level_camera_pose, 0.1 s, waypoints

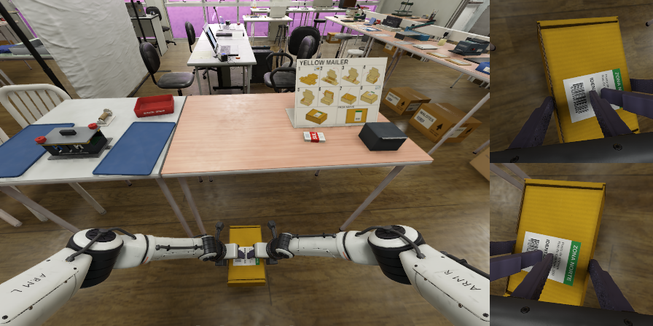R 54 841 244, -31 94 15, 95 30 7, 65. L -46 841 243, 30 94 17, 95 -30 -3, 65. Base. Head 0 46. Camera 1308, 0 72 69, 100 0 0
R513710311469594515595530507065 L488710311530594517595470497065 B500500500 E500500

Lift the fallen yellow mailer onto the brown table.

R509702311465592515594534508062 L493702310534593517594466495062 E496499
